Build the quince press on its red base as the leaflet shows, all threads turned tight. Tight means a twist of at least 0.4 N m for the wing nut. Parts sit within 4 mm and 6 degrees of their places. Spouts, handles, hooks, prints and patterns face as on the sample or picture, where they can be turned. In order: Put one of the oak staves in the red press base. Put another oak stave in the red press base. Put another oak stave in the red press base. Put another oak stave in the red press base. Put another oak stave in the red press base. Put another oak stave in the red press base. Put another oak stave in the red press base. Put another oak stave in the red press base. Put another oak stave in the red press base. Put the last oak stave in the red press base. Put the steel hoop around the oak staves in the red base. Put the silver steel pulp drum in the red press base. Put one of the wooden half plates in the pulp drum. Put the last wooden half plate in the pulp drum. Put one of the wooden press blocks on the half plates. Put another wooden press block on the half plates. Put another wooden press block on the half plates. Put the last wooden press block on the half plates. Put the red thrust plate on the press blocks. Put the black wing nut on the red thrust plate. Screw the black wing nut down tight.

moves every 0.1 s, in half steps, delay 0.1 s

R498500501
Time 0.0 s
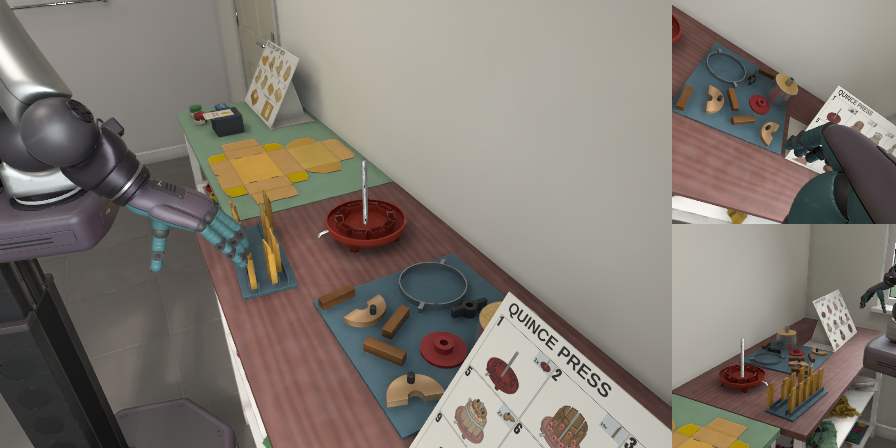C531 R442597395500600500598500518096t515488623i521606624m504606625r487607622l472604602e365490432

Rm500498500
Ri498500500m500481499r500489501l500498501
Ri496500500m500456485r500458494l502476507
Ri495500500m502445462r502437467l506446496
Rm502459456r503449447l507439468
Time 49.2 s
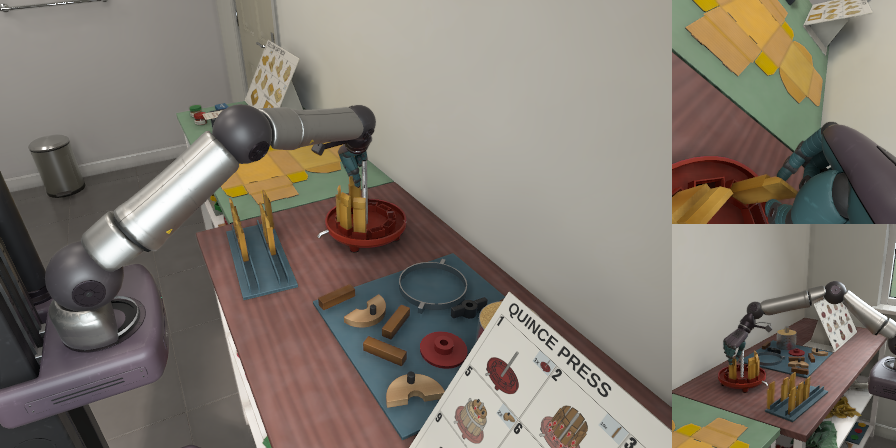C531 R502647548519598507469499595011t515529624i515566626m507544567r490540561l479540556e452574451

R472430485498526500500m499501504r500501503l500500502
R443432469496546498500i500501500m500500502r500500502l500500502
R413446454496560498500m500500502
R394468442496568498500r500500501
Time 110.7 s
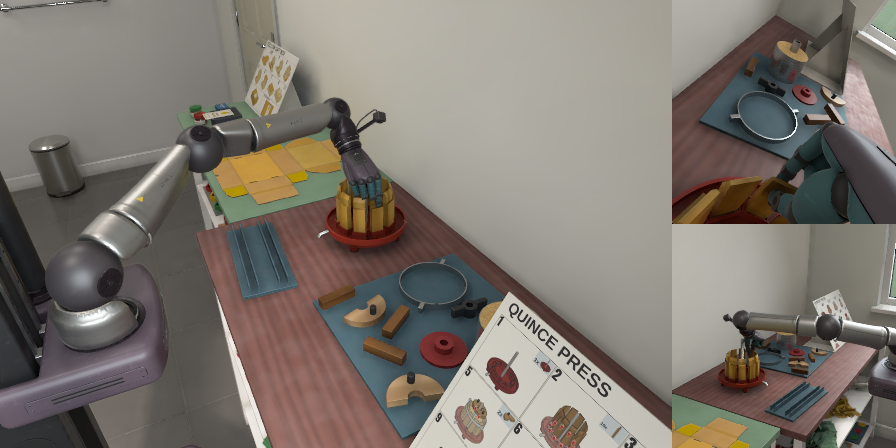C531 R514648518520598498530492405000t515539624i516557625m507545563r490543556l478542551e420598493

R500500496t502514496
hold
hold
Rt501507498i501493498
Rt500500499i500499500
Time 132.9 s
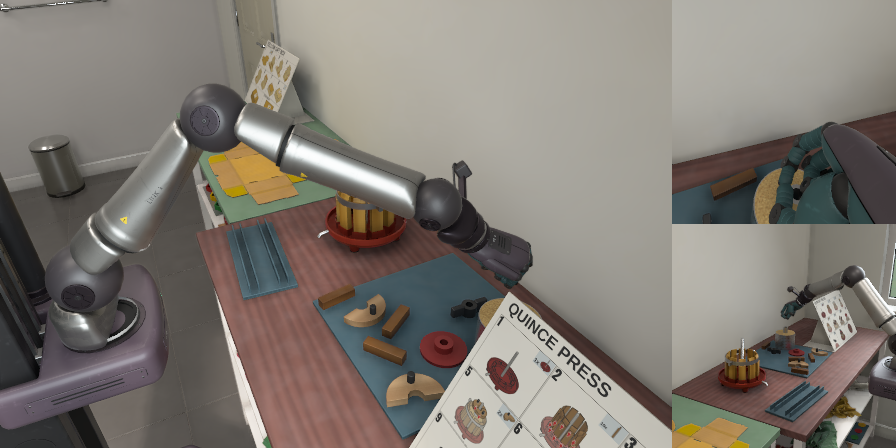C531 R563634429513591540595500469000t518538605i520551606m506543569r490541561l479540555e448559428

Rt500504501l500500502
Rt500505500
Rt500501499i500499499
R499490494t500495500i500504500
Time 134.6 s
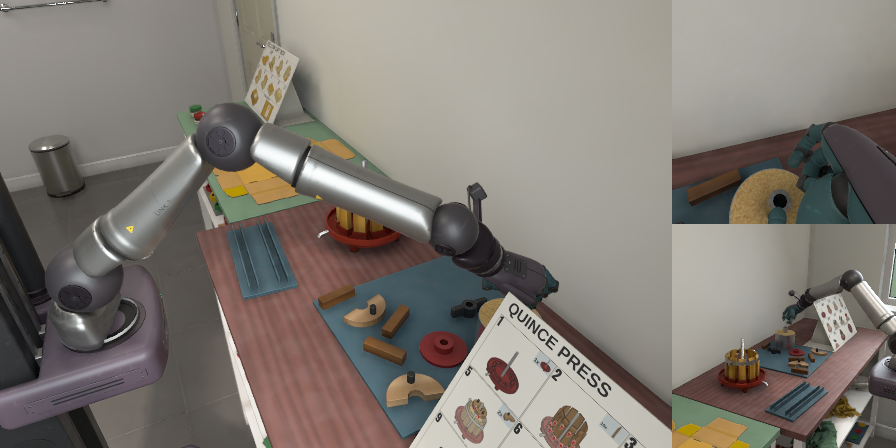C531 R568643421513591540595500469026t516518607i516576607m506544574r490540566l479539560e454564423

R498532502t500506499i500494499m500500498r500500499l500500499
R496550502t500502500i500498500m500500499r500500501l500499500
R496554500t500507498i501493498m500500498r500500498l500500498
R496550498t500499500i500498500m500500501r500500501l500500501
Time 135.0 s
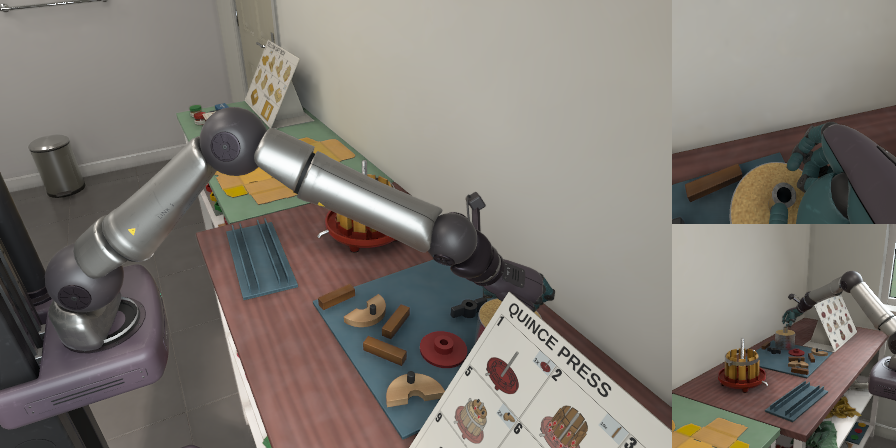C531 R568649421513591540595500469021t516522606i517572607m506544573r490540566l479539559e455566423

R498542500502500500500t500505499i501493498m500500499r500501498l500501499
R498526500t500498501i499503501m500500501r500500501l500500501
Rm500500502
Ri499504502
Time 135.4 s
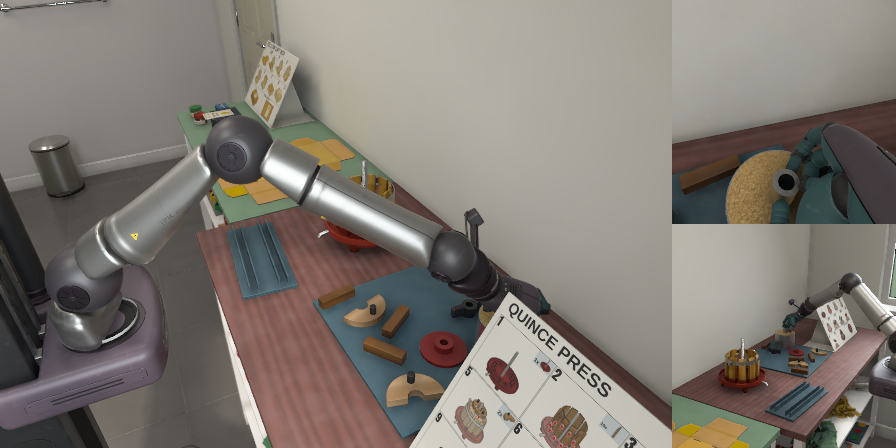C531 R568655421513590541595500469017t516524606i517569606m506544572r490540565l478539559e457568421

Rt501504500i500496501
hold
Rt501504500i501495500
Rt500501500i500495500
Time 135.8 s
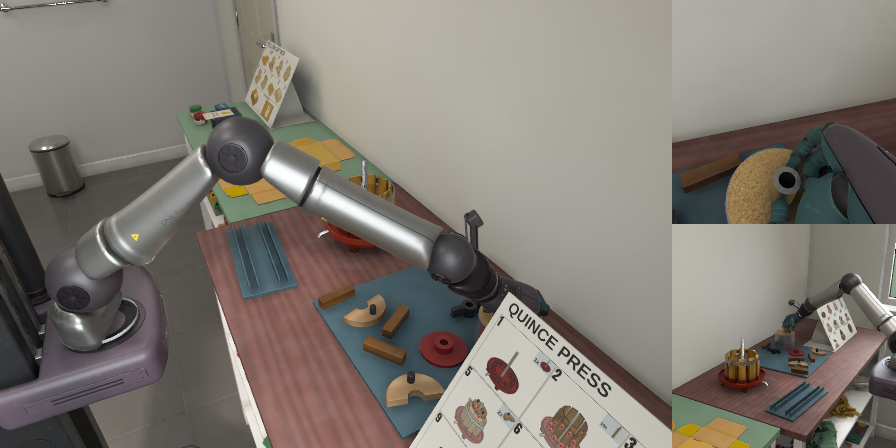C531 R568656421513590541595500469014t517526606i517567608m506544574r490540566l478539559e457569420

Rt500497500i501495500
Ri501495500
Rt500504499i501496498m500500499r500500499l501500499
Rt501511497i502491495m500500497r500500497l501500497
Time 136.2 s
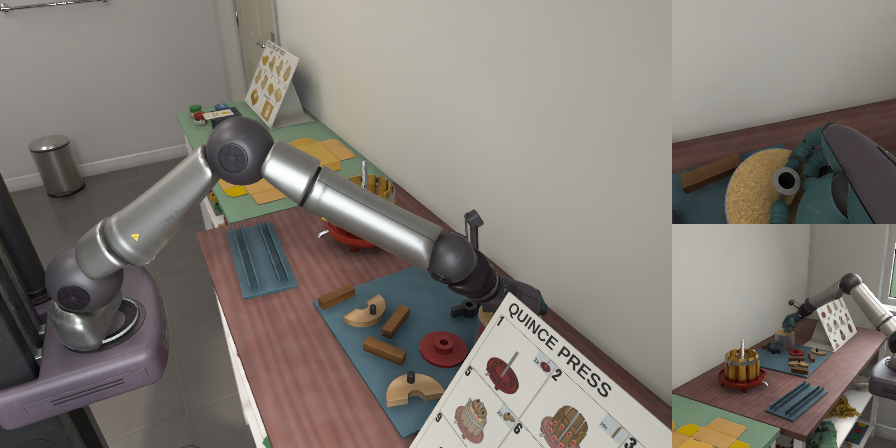C531 R568656421513590541595500469014t517524606i518564608m506544574r490540566l478539559e457569420

Rt501515494i502487492
Rt501511496i502489494m500500497r500500497l501500497
Rt501506497i501493496m500500497r500500497l501500497
Rt501507497i502492496m500500497
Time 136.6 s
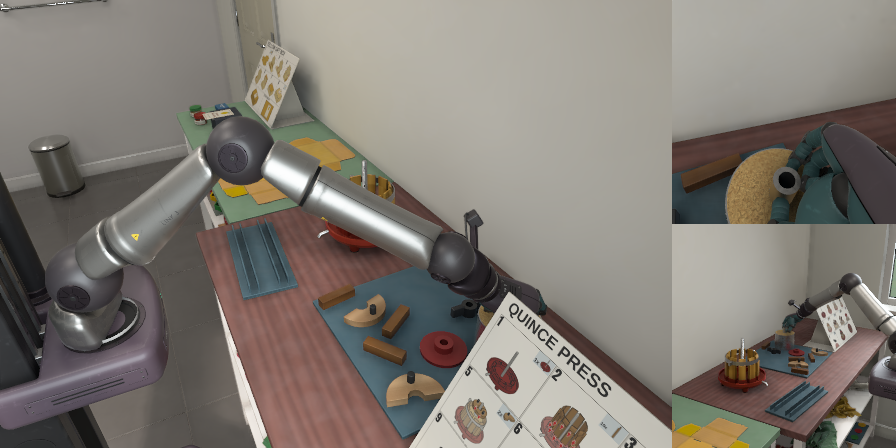C531 R568656421513590541595500469011t517528606i518564608m506544570r490540562l479539556e457569420

Rt500506497i501492496m500500497r500500497l500500498
Rt500503498i501494497m500500497r500500497l500500498
Rm500500497
Rm500500497r499501498l500501498
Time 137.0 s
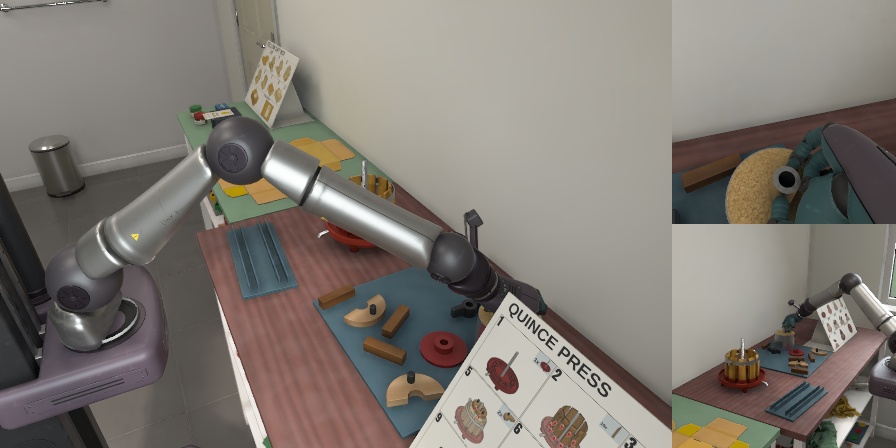C531 R568656421513590541595500469011t517528606i518564608m507544566r491540559l479539553e457569420

R498496500m500500497
R498494500
Rm500501498r500501499l500501499
R498492498
Rt500505497i501492496m500501500r500502499
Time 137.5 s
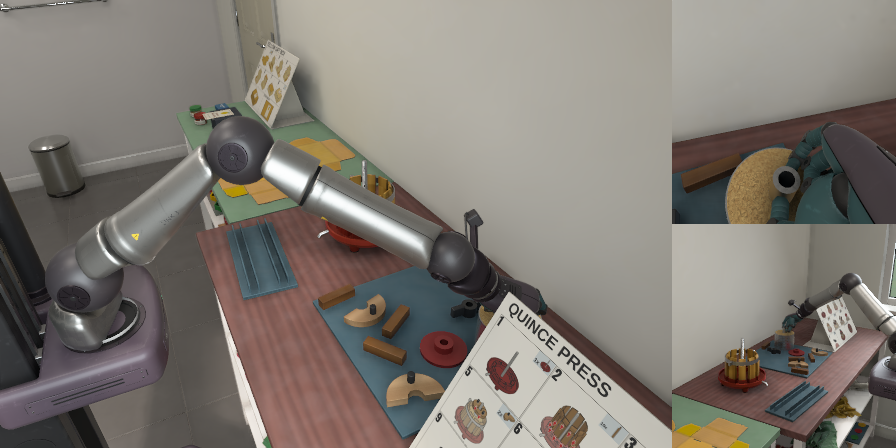C531 R568655421513590541595500469011t517528606i518564608m507545563r490541557l479541551e457569421

R498492498t500506497i501491496l500501500
R498490498t500508496i502489495
Rt501509495i503488494
R498488500t501511494i503487493
R498488500t501512494i502486492
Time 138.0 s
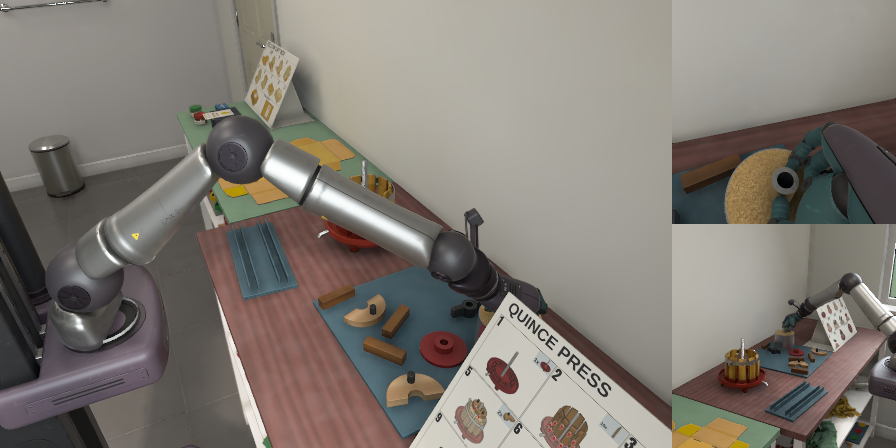C531 R568655421513590541595500469011t517528607i518564608m507545563r490542556l478542551e457568421

R498486500t501515493i502483492
Rt502515493
hold
hold
